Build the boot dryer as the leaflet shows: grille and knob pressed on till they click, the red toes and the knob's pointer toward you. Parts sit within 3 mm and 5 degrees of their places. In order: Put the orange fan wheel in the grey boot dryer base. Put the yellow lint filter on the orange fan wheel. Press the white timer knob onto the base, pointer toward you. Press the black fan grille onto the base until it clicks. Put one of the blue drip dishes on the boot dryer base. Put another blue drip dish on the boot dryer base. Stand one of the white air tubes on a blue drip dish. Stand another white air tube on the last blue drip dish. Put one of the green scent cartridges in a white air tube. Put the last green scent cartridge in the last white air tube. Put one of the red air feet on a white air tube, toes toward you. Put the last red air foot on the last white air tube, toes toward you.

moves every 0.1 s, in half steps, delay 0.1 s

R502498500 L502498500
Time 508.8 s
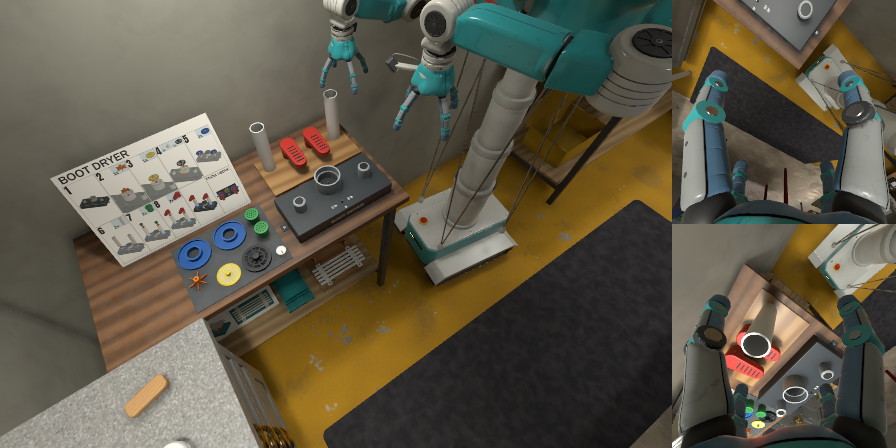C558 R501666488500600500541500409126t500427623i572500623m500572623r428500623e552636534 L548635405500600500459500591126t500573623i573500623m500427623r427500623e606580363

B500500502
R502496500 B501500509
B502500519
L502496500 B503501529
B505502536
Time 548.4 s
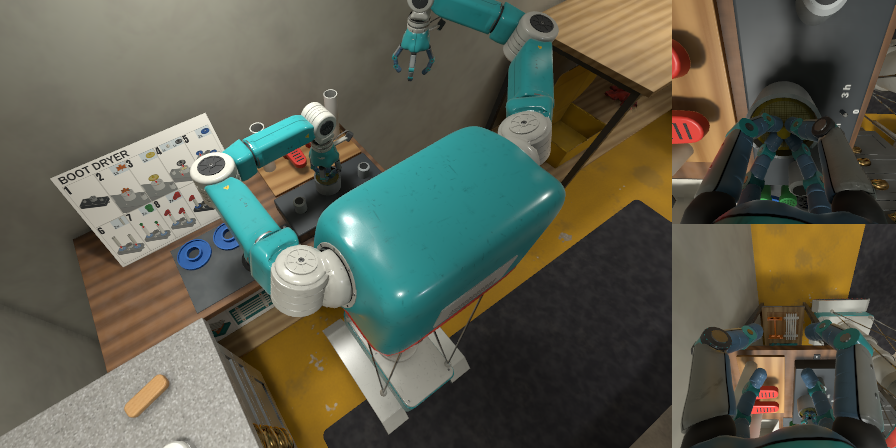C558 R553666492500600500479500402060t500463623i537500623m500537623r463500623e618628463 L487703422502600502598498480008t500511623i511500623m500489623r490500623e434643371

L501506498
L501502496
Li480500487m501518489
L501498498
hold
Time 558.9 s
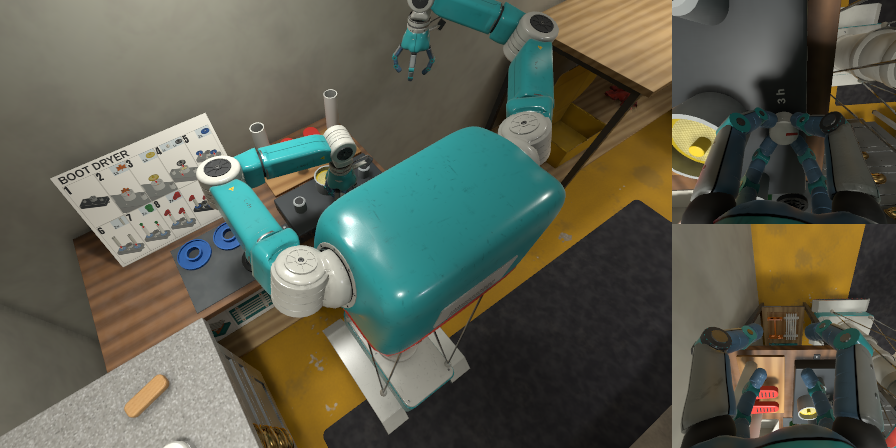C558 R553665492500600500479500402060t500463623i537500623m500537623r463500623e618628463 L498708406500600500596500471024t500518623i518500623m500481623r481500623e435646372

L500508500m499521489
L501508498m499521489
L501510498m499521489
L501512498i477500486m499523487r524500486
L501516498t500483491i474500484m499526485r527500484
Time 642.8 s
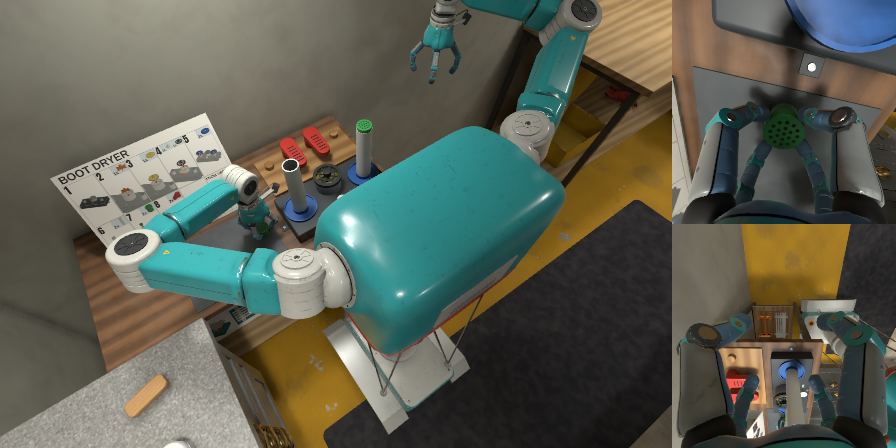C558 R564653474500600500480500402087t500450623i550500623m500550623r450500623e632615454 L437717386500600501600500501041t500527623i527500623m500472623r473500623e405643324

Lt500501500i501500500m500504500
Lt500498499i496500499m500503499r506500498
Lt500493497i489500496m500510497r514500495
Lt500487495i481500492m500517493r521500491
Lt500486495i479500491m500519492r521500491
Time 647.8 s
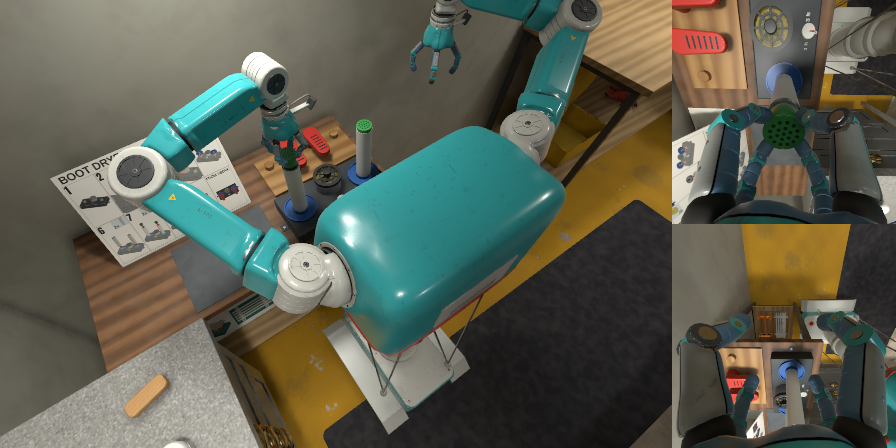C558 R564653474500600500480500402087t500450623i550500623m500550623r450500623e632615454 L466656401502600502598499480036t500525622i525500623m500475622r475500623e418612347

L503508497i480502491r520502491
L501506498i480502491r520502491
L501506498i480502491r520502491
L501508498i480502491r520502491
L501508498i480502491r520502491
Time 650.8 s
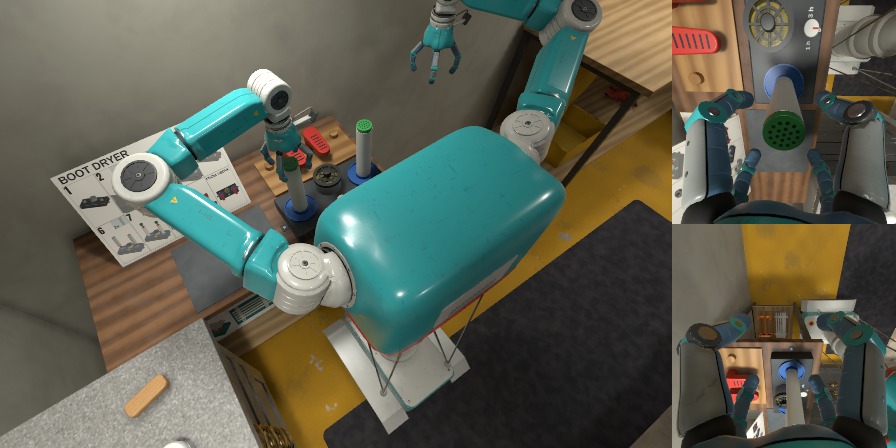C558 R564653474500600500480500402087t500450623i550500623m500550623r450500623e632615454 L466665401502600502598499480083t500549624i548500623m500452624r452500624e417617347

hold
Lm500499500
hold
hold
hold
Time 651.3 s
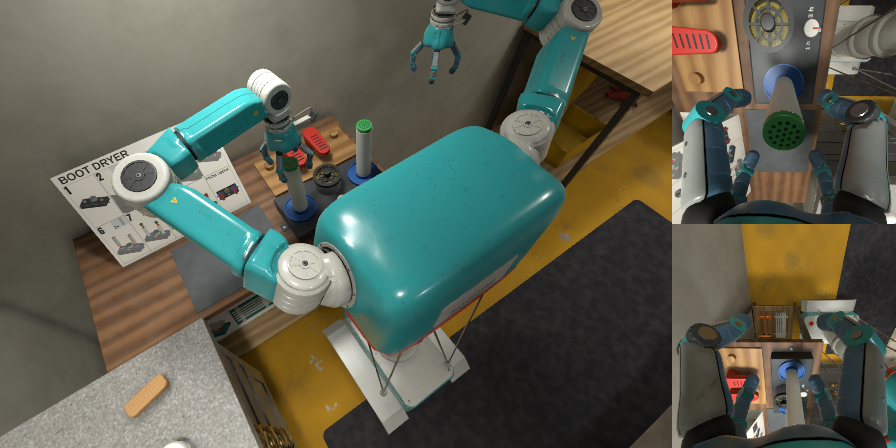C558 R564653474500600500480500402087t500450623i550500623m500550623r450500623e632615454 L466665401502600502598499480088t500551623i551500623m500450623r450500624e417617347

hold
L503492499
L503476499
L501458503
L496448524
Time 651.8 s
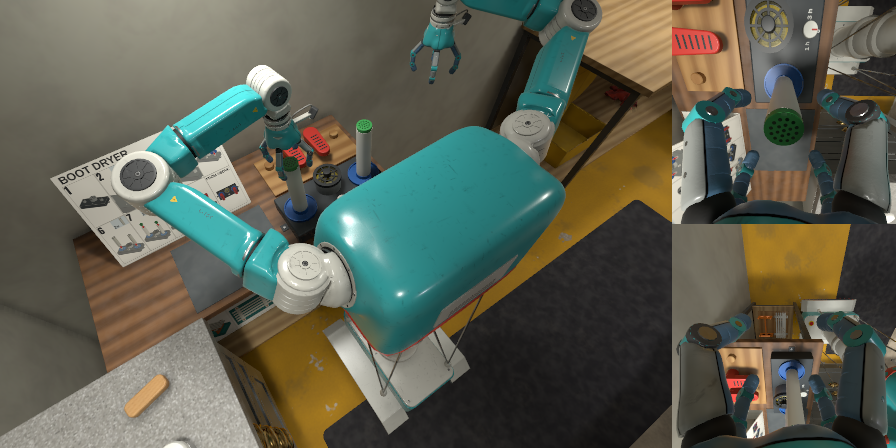C558 R564653474500600500480500402087t500450623i550500623m500550623r450500623e632615454 L466662401502600502598499480088t500551623i551500623m500450623r450500624e417616347

L491446548502500501500
L486454574504500501500
L484468592504502501500
L482494598504502501500
L481518595506500502500e542510553
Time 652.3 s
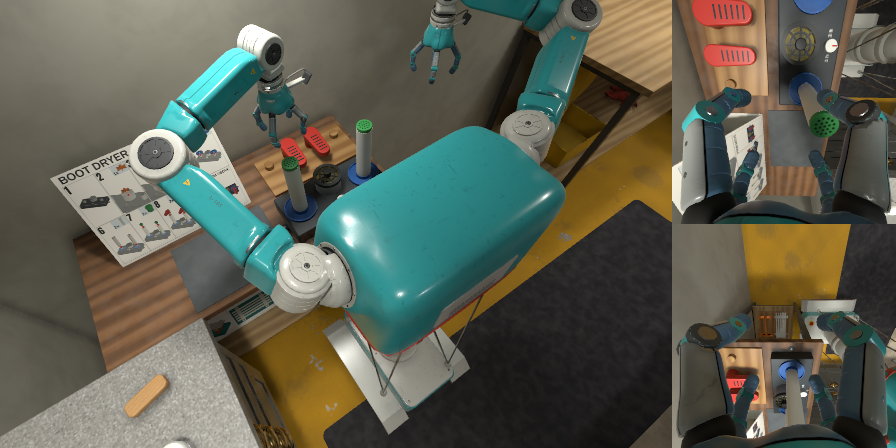C558 R564653474500600500480501402087t500450623i550500623m500550623r450500623e632615454 L463651420502600503598499479088t500551623i551500623m500450623r450500624e424612356

L482542587
L484560579505500504500
L486576569
L489582562506500502500
L488586557
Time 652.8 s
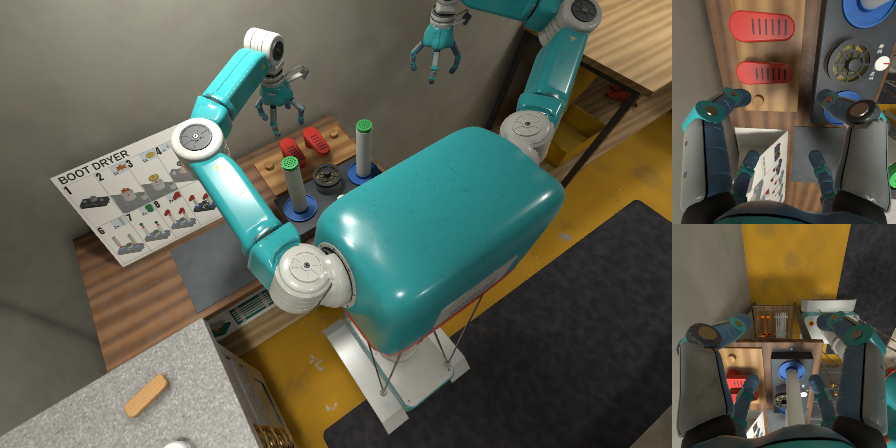C558 R564653474500600500480501402087t500450623i550500623m500550623r450500623e632616454 L458664441500600505598501479088t500551623i551500623m500450623r450500624e435619370

L489588555506502502500
L489588554506502502500
L491586548506500502500
L493580538
L495572526504500501500
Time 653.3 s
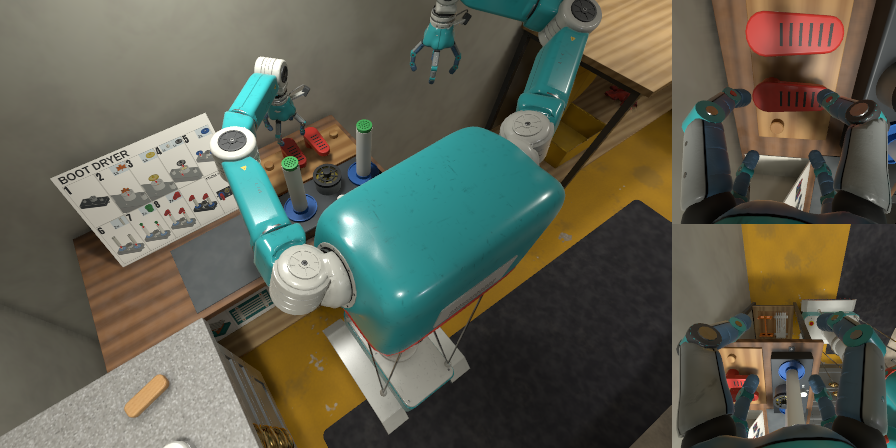C558 R564653474500600500480501402087t500450623i550500623m500550623r450500623e632616454 L455689456499600509598503479088t500551623i551500623m500450623r450500624e446633379

L498558512506500502500
L499542502
L501522498
hold
hold
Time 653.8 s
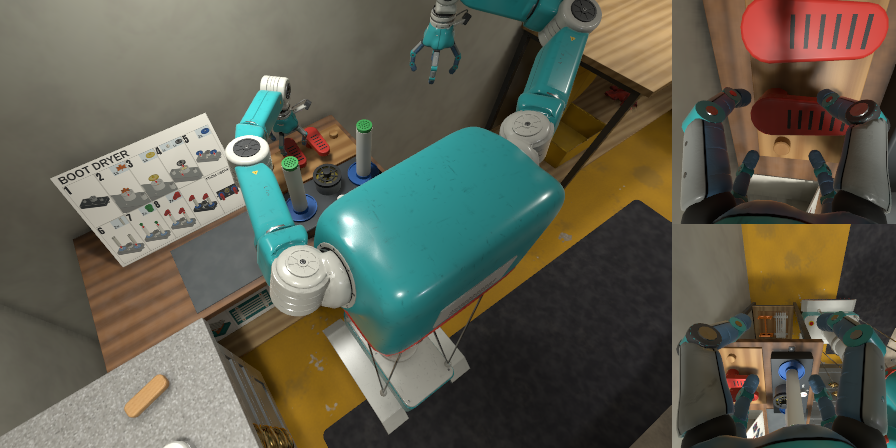C558 R564653474500600500480500402087t500450623i550500623m500550623r450500623e632616454 L455704460499599511598504479088t500551623i551500623m500450623r450500624e450642382

hold
hold
hold
L502510494497502501500
L503524491496504501500
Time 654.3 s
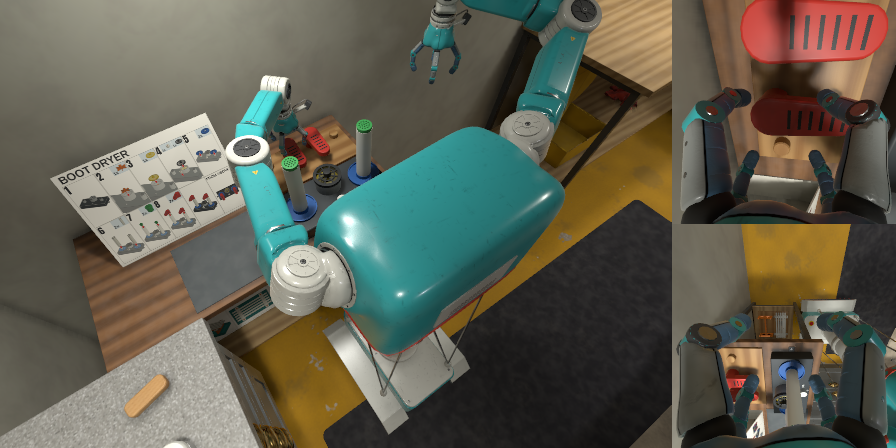C558 R564653474500600500480500402087t500450623i550500623m500550623r450500623e632616454 L455705460498599511598504479088t500551623i551500623m500450623r450500624e450642382

L505532493
L501530496
L501524498
L501516498
L501506498
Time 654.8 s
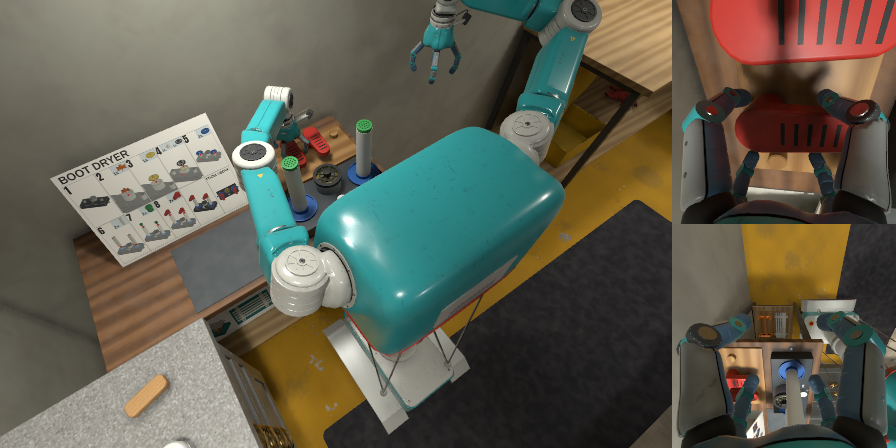C558 R564653474500600500480500402087t500450623i550500623m500550623r450500623e632616454 L455713459498600509597504477088t500551623i551500623m500450623r450500624e453646382

hold
hold
hold
hold
hold
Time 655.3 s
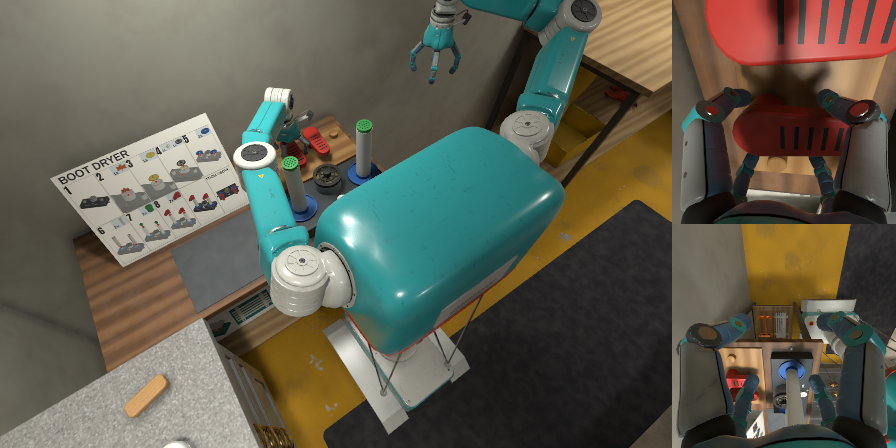C558 R564653474500600500480500402087t500450623i550500623m500550623r450500623e632616454 L455714459498600509597504477088t500551623i551500623m500450623r450500624e453647382

hold
hold
Lt500495500i495500500m500505500r504500500
hold
Lm500505500
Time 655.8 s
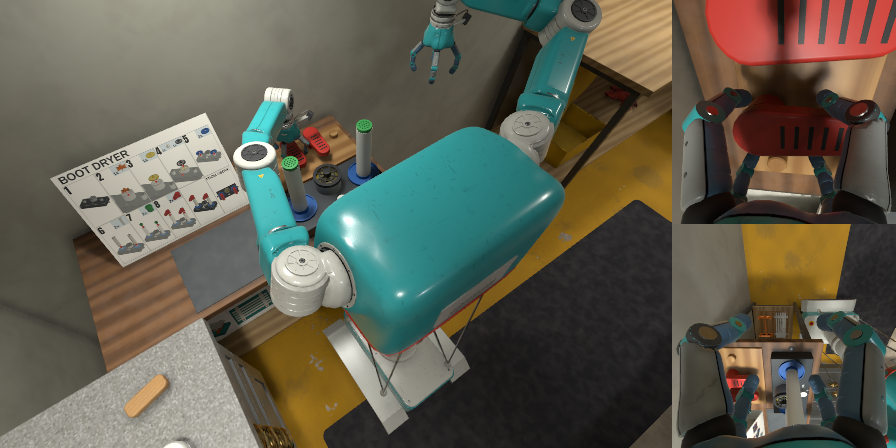C558 R564653474500600500480500402087t500450623i550500623m500550623r450500623e632616454 L455714459498600509597504477084t500549623i549500623m500451623r451500624e453647382

Lt500497500i495500500m500505500r504500500
Lt500496500i495500500m500505500r505500500
Lt500496500i495500500m500505500
Lt500495500i500500499m500500499r505500500
Lt500495500i501500500m500499500r505500500
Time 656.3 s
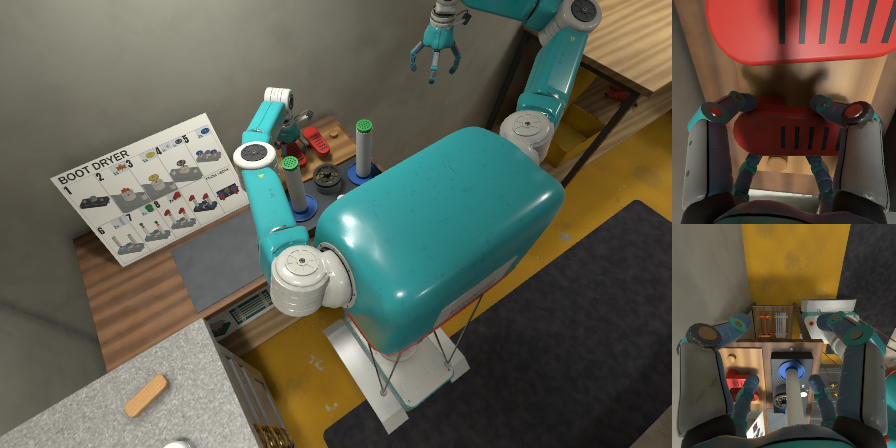C558 R564653474500600500480500402087t500450623i550500623m500550623r450500623e632616454 L455714459498600509597504477074t500543623i544500623m500456623r457500624e453647382

Lt500500499r505500500
Lt500495499i491500499m500509499r508500498
Lt500481495i472500493m500528493r526500492
Lt500469490i457500484m500543484r540500483
L501488496t500467487i455500480m500545480r544500478
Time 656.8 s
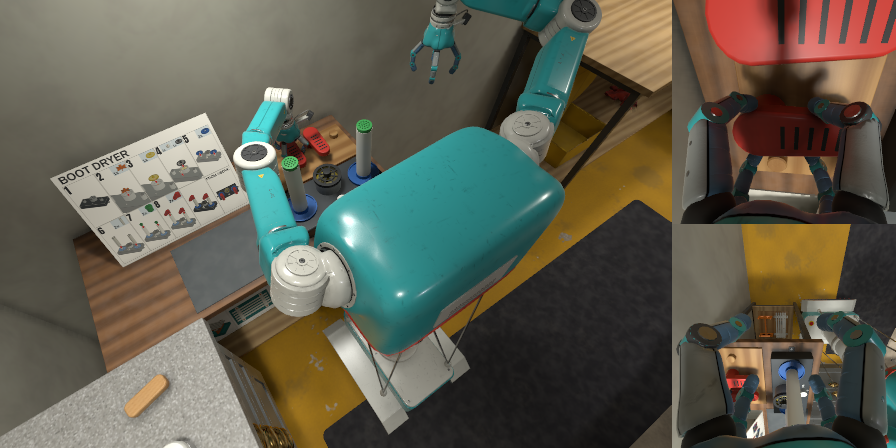C558 R564653474500600500480500402087t500450623i550500623m500550623r450500623e632616454 L455714459498600509597504477068t500540623i542500623m500458623r461500623e453647382

L501474496r543500479
L503458497
L503442497
L501426496498500499500
L501410496
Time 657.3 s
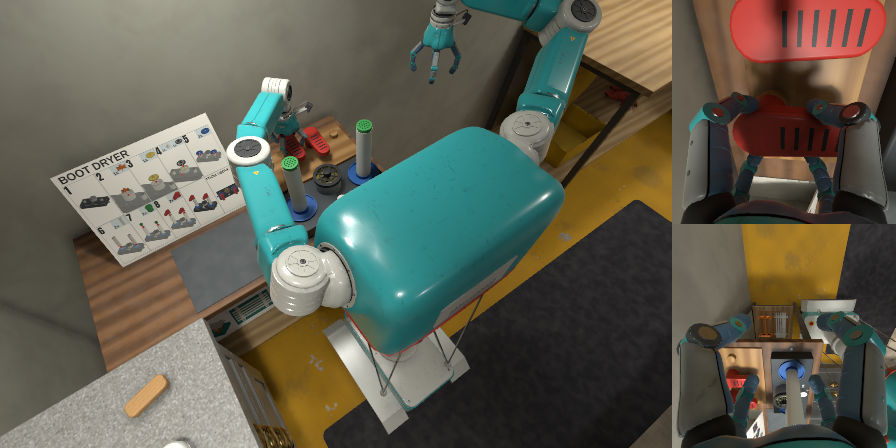C558 R564653474500600500480500402087t500450623i550500623m500550623r450500623e632616454 L455704459498600509597504477067t500539622i542500623m500459622r461500623e451642382

L503404491
L504400484500498500500
L506404472
L508408460499500497500
L509412452
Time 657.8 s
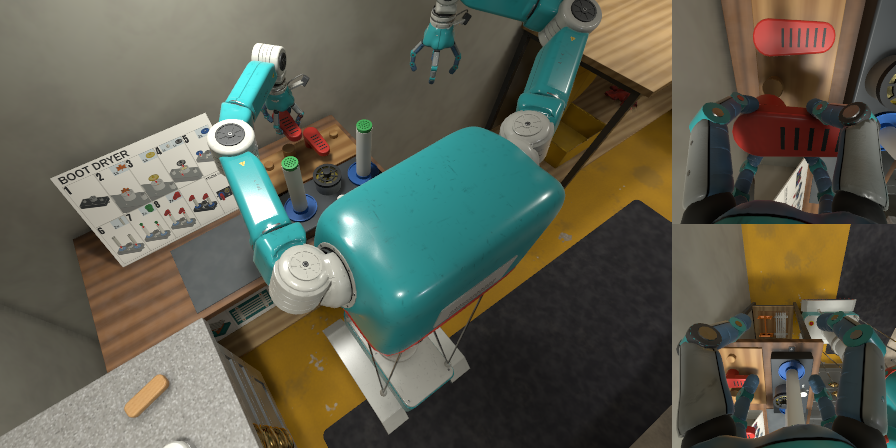C558 R564653474500600500480500402087t500450623i550500623m500550623r450500623e632616454 L456681456498600509597504478067t500539622i542500623m500459622r461500623e446628379

L509414444
L510420438498498499500
L511424434
L513432428
L514442418498500499500
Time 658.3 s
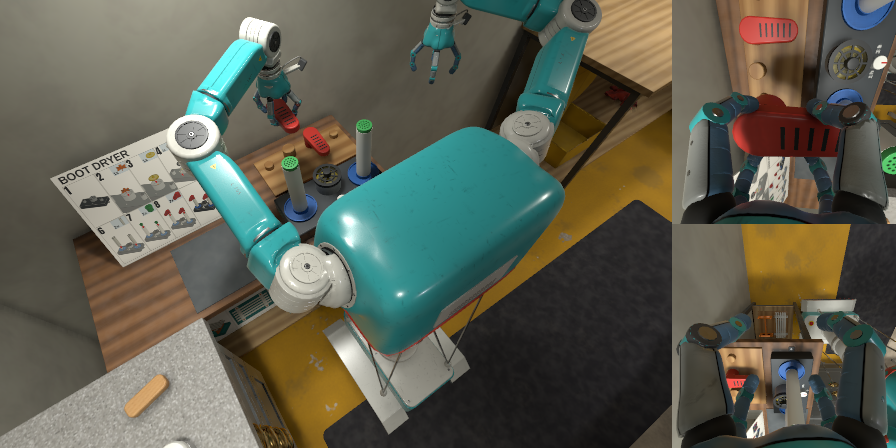C558 R564653474500600500480500402087t500450623i550500623m500550623r450500623e632616454 L458658441499600509598503479067t500539622i541500623m500459622r461500623e435616368

L515452412497500497500
L514464407
L513476409
L512486419498498499500
L511492434
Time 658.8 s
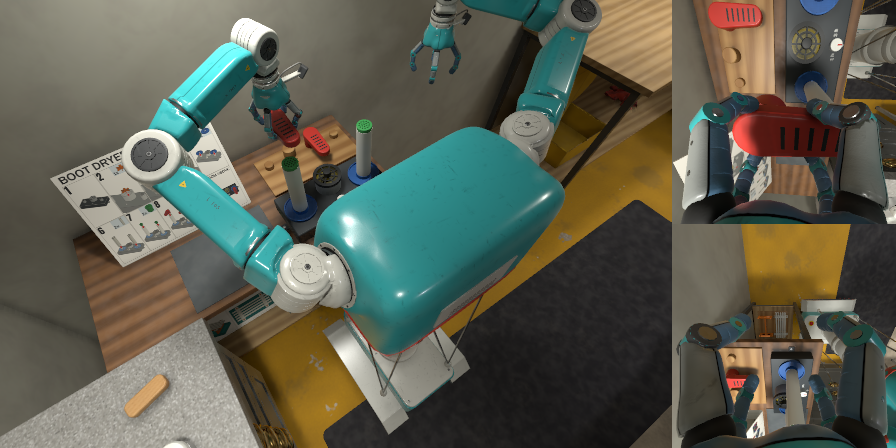C558 R564653474500600500480500402087t500450623i550500623m500550623r450500623e632616454 L461646415500600508598502479067t500539622i541500623m500459622r461500623e423609353

L510496448
L506498466
L504498484
L502496494498500499500
L503496499
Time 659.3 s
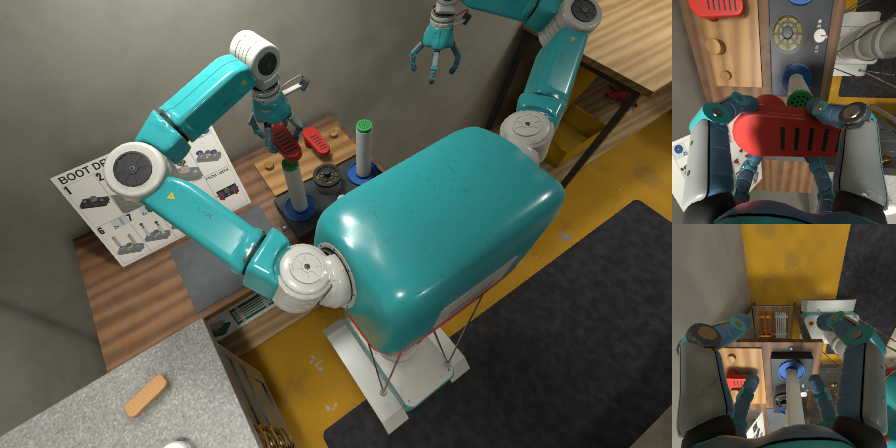C558 R564653474500600500480500402087t500450623i550500623m500550623r450500623e632616454 L463646405500600508598501480067t500539622i541500623m500459622r461500623e419608346

hold
L505498491502500501500
L514502479506500502500
L522504468507500505500
L528506457507500505500
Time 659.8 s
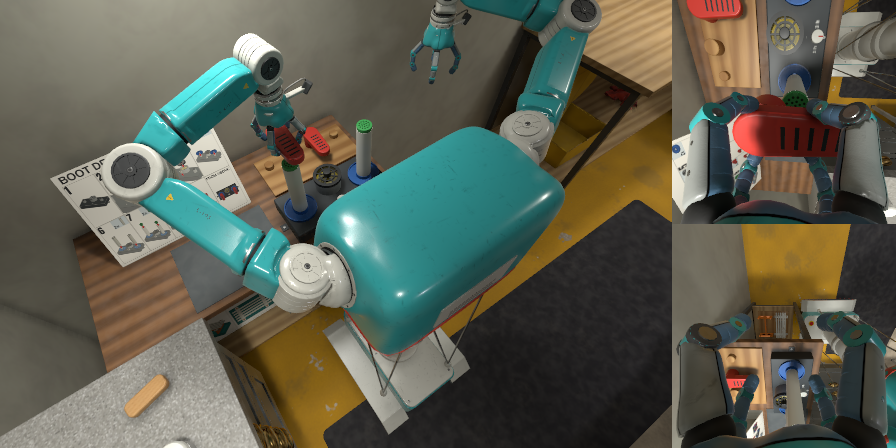C558 R564653474500600500480500402087t500450623i550500623m500550623r450500623e632616454 L465646403499600510598503480067t500539622i541500623m500459622r461500623e419608345

L527512459507500505500
L520518469507498505500
L512518483505498504500
L506514494
L503508497
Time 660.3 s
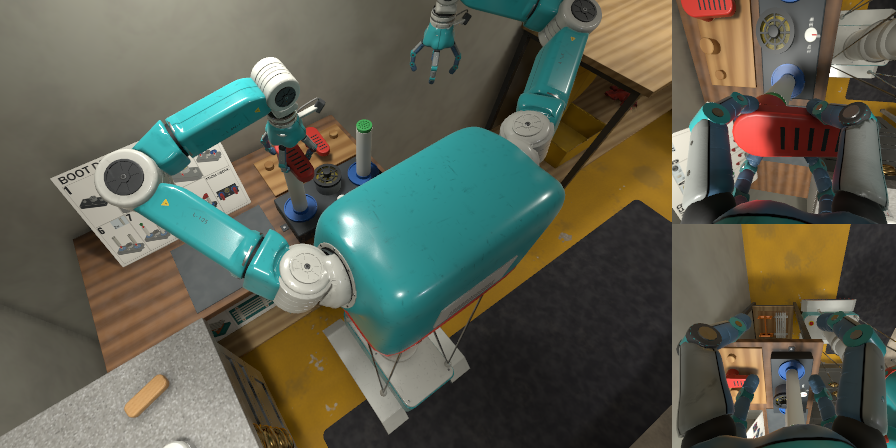C558 R564653474500600500480500402087t500450623i550500623m500550623r450500623e632616454 L470650395495599516598508481067t500539622i541500623m500459622r461500623e417608342

hold
Lt500469488i456501480m499544480r543501479
Li456501480m499544480r543501479
Li456501480m499544480r543501479
L499500497i456501480m499544480r543501479
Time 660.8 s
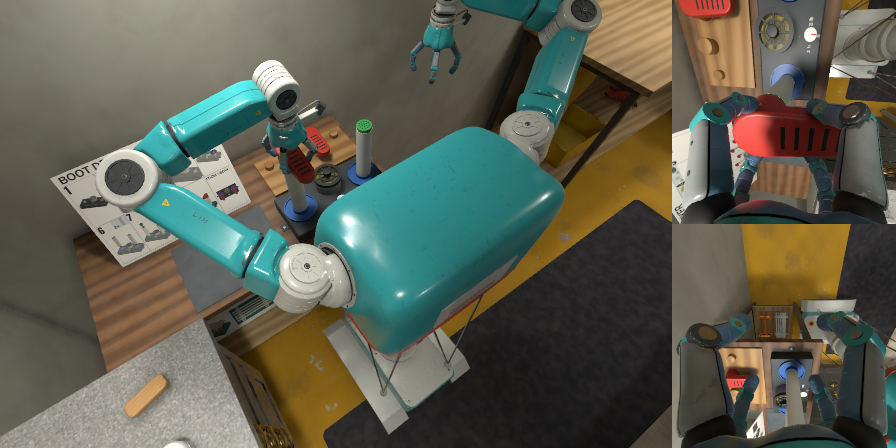C558 R564653474500600500480500402087t500450623i550500623m500550623r450500623e632616454 L470652395495599516598508481067t500539622i541500623m500459622r461500623e417608342

L499504497502500501500i456501480m499544480r543501479
L499508497i456501480m499544480r543501479
L501508498i456501480m499544480r543501479
L501506498i456502480m499544480r543501479
L501506496i456502480m499544480r543501479
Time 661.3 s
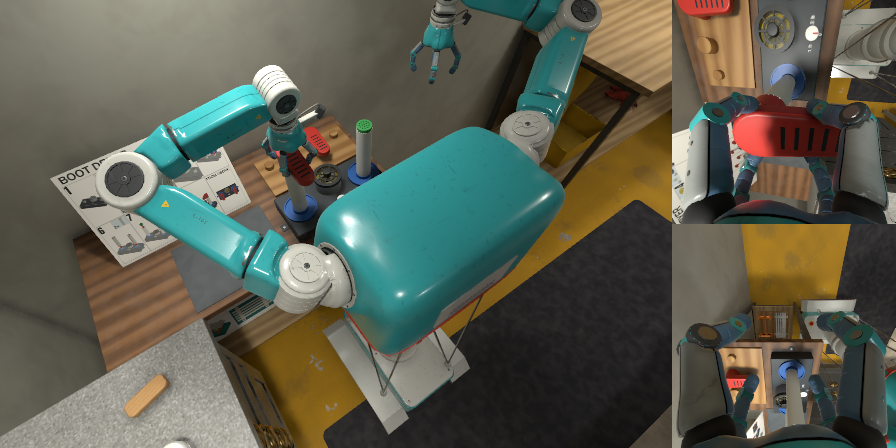C558 R564653474500600500480500402087t500450623i550500623m500550623r450500623e632616454 L470654395495599516598508481067t500539622i541500623m500459622r462500623e416609342

L504504495i456502480m499544480r543502479
L503504497i456502480m498544480r543502479
L501502498i456502480m498544480r543502479e501496498
L500500500i456502480m498544480r543502479
L499498502i456502480m498544480r542502479
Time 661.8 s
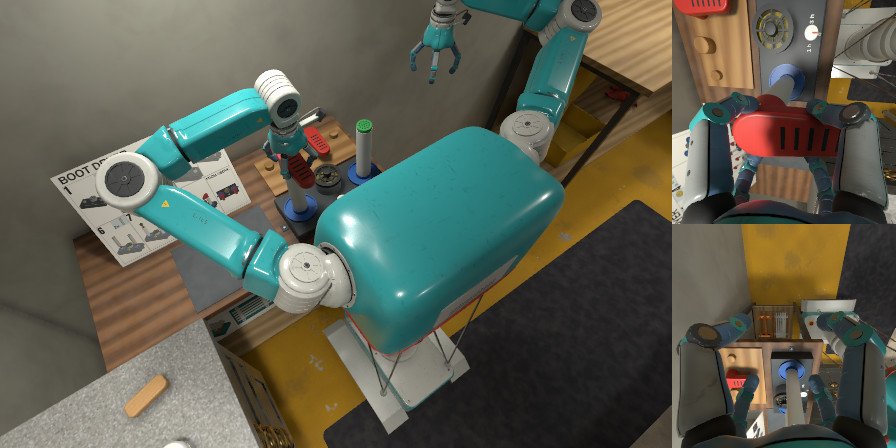C558 R564652474500600500480500402087t500450623i550500623m500550623r450500623e632616454 L470656395495599516598508481067t500539622i541500623m500459622r462500623e416610342

L499500502i456502480m498544480r542502479
L497500501i456502480m498544480r543502479
L497502501498500499500i456502480m498544480r543502479
L499502502494500498500i456502480m498544480r543502479
L502504501491500495500i456502480m498544480r542502479
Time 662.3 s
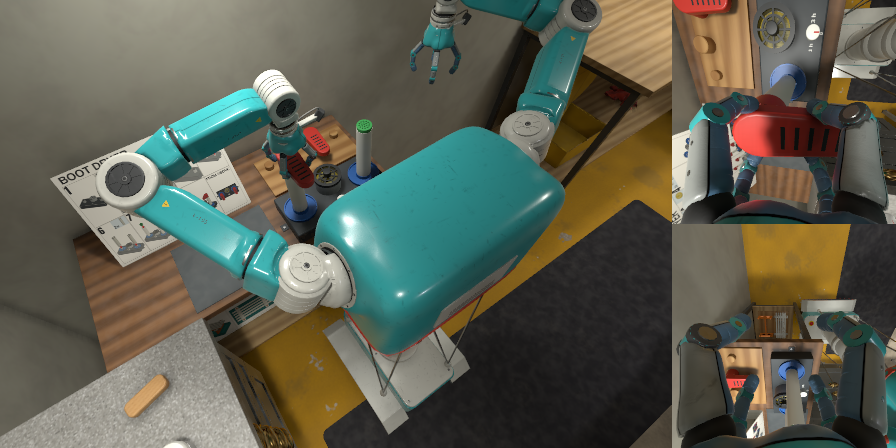C558 R564653474500600500480500402087t500450623i550500623m500550623r450500623e632616454 L469657396496599515598507481067t500539622i541500623m500459622r462500623e416610342

L500504500492500493500i456502480m498544480r542502479
L500504500491500495500i456502480m498544480r542502479
L500506500493502495500i456502480m498544480r543502480
L500508500i456502480m498544480r543502480
L501508498500500500500i456502480m498544480r543502480
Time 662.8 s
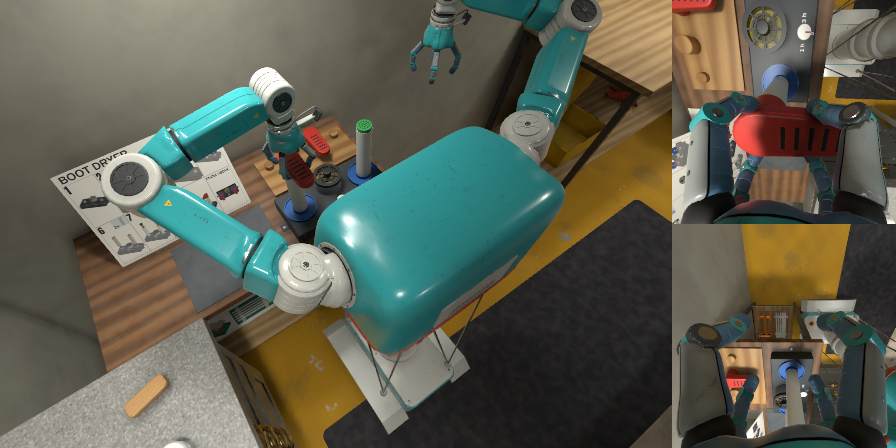C558 R564653474500600500480500402087t500450623i550500623m500550623r450500623e632616454 L469659396500600508598501480067t500539622i541500623m500459622r461500623e416613344

L501508496i456502480m498544480r542502479
Li456502480m498544480r542502479
L501500498i456502480m498544480r542502480
Li456502480m498544480r542502480
Li456502480m498544480r542502480
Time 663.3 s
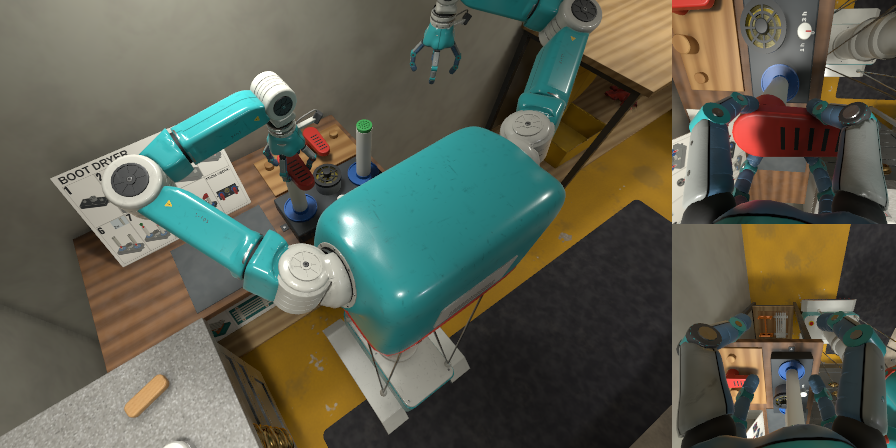C558 R564653474500600500480500402087t500450623i550500623m500550623r450500623e632616454 L469661396500600508598501480067t500539622i541500622m500459622r462500623e416614344

Li456502480m498544480r542502480
L501498498i456502480m498544480r542502480
Li456502480m498544480r542502480
Li456502480m498544480r542502480
Li456502480m498544480r542502480
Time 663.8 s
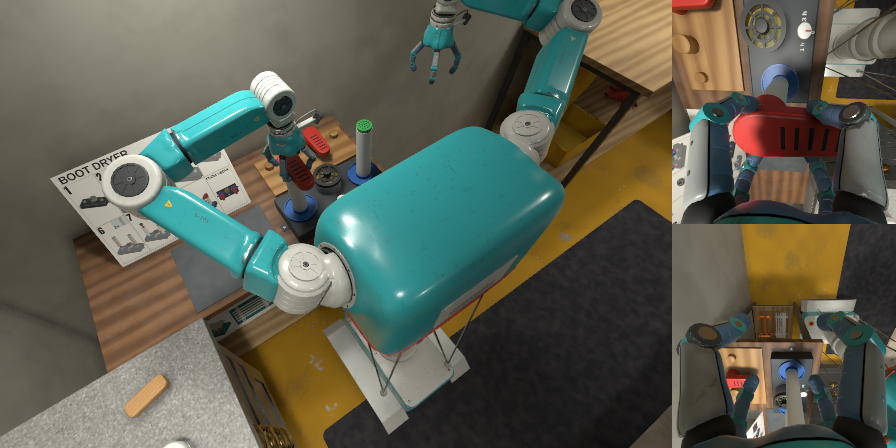C558 R564653474500600500480500402087t500450623i550500623m500550623r450500623e632616454 L469661396500600508598501480067t500539622i541500623m500459622r462500623e416613344

Li456502480m498544480r542502480
Li456502480m498544480r543502480
Li456502480m498544480r543502480
Li456502480m498544480r543502479
R496500499 Lt500478493i467502489m498533489r532502488
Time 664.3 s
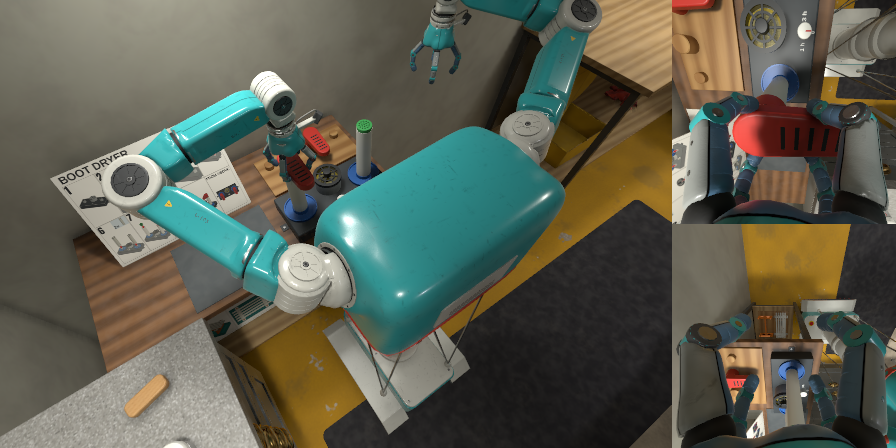C558 R564653474500600500480500402087t500450623i550500623m500550623r450500623e632616454 L469661396500600508598501480067t500539622i541500623m500459622r462500623e416613344

R482508498 Lt500493499i490501499m499510499r510501499
R465518496 L500500500t500501500i501500500m500499500r499500500
R450526497501500503500 L500500500t500502500i502500500m500498500r498500500
R437534499 Lt500503500i503500500m500497500r497500500
R425540496 Lt500504500i503500500m500496500r496500500
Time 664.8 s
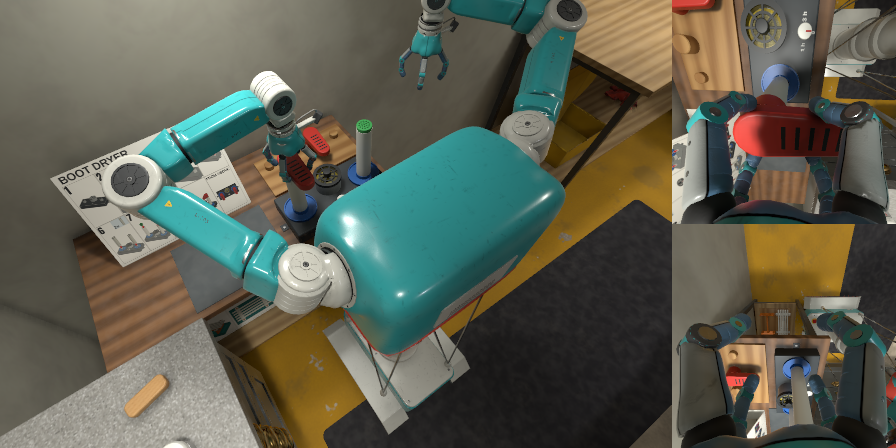C558 R555658473499600501480501402087t500450623i550500623m500550623r450500623e626617457 L469661396500600508598501480072t500542623i544500623m500456623r459500623e416614344

R417544496 Lt500509500i508500500m500492500r491500500
R415544495502500501500 Li507500500m500494500
R415546495 Lt500505500i503500500m500497500r495500500
R415546495501500503500e421524512 Lt500501500
R414546497e421518506 L501492498
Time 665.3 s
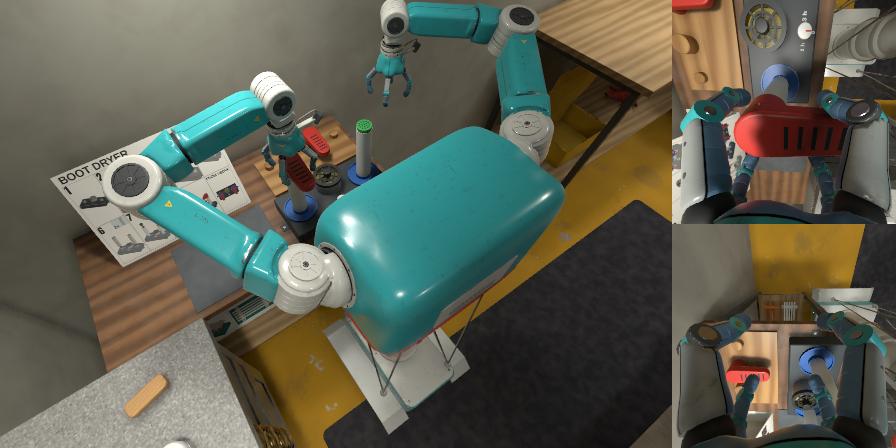C558 R532671473499600501480501402087t500450623i550500623m500550623r450500623e606624464 L469661396500600508598501480087t500550623i551500623m500450623r451500623e416614344

R416544498503500503500e423524502 L501476496
R417544496e418532498 L498458493
R417546496e415530493 L481450481
R415546495e416528485 L461452467498500499500
R413544494501502503500e418528479 L441462451496500499500
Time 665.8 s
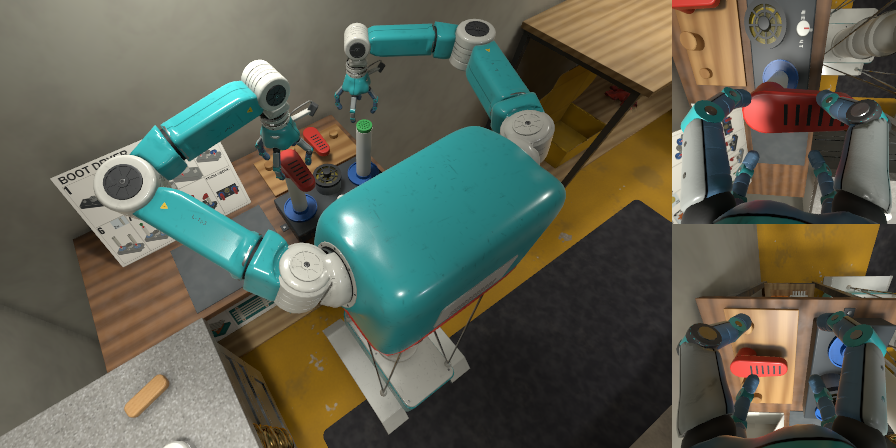C558 R508685473498600502480501402087t500450623i550500623m500550623r450500623e583631464 L466653394500600508598501480087t500550623i550500623m500450623r451500623e415610341

R415544495 L429474443
R415544495501500503500 L424484439497500501500
R417542496 L422490438496500501500
R427540495503500503500 L422496438
R437532497 L423500436e496506405
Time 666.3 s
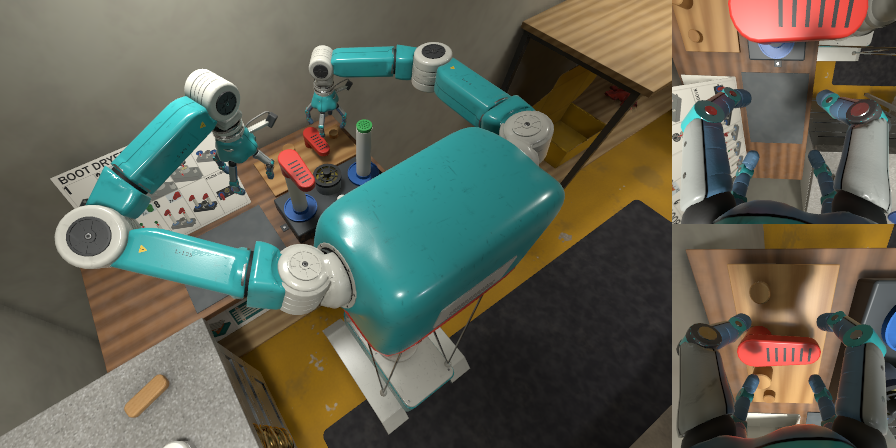C558 R484698472497600502479501402087t500450623i550500623m500550623r450500623e558639455 L445648378501600504598500480087t500550623i550500623m500450623r451500623e409611318

R452524498 L425504437497500501500e503504410
R465516496501500503500 L426508440496500501500e507506420
R484508498 L432508448e510506429
L443506456498500499500
L458504464497500501500
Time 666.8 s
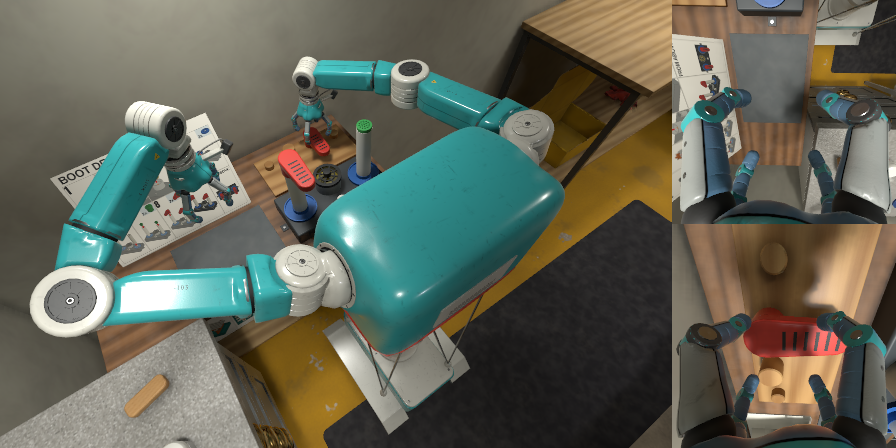C558 R474703472496600503479502402087t500450623i550500623m500550623r450500623e544643445 L425650362500600502598500480087t500550623i550500623m500450623r451500623e410613294

L469504474497500501500
L484502486
hold
hold
hold
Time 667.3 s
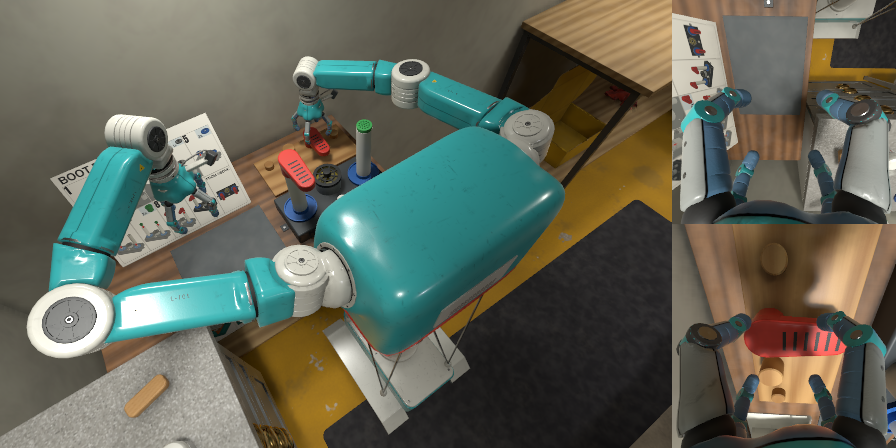C558 R474703472495600503479502402087t500450623i550500623m500550623r450500623e544643445 L419651358500600500598500480087t500550623i550500623m500450623r451500623e412613287

R501498498
hold
L502498501
hold
hold
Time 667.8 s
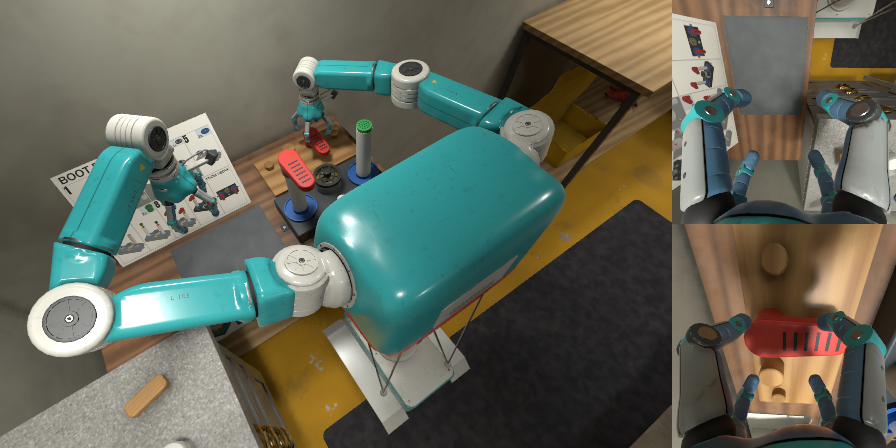C558 R474703472495600503479502402087t500450623i550500623m500550623r450500623e544643445 L419651358500600500598500480087t500550623i550500623m500450623r451500623e412613287

hold
R503508497
R505522498
R505528498500502500500
R503528499
R500522500
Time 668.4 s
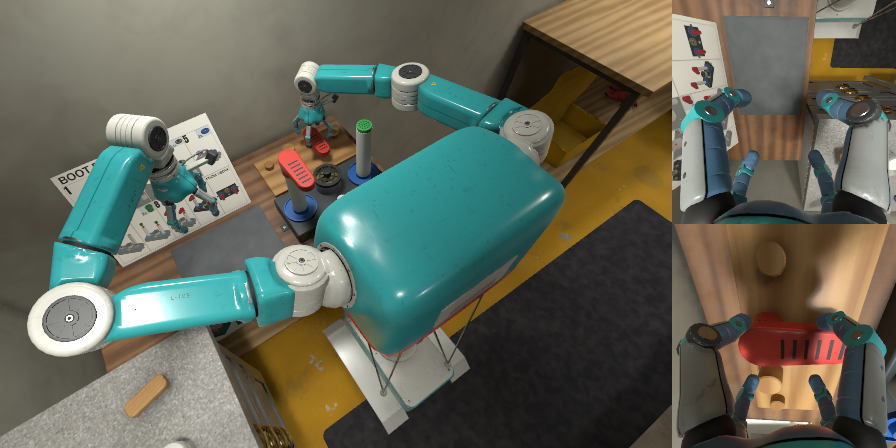C558 R475708472496600503478502402087t500450623i550500623m500550623r450500623e545646445 L419651358500600500598500480087t500550623i550500623m500450623r451500623e412613287

R501514498
R503504499
hold
hold
hold
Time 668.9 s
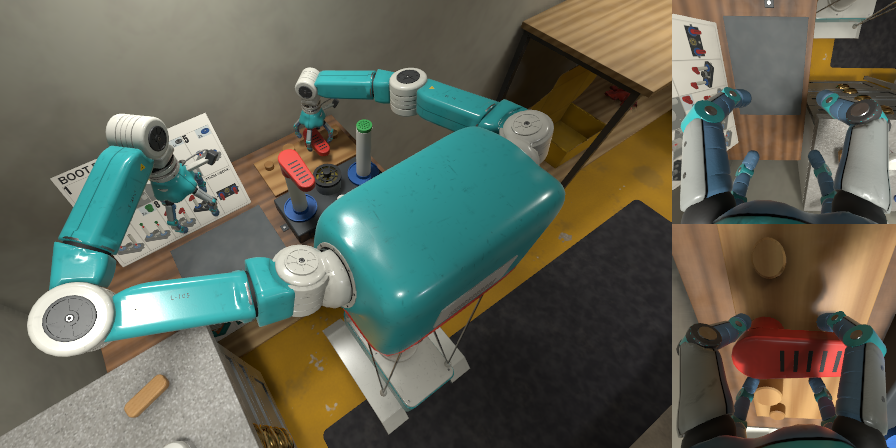C558 R474712472496600503478502402087t500450623i550500623m500550623r450500623e544648443 L419651358500600500598500480087t500550623i550500623m500450623r451500623e412613287

Rt500506500i495500500m500494500r505500500
hold
Ri495500500r505500500
Rt500505500i495500500m500495500r505500500
Rt500505500i495500500m500495500r505500500
Rt500500501i495500500m500495500r505500500
Rt500499500i495500500m500495500r500500501
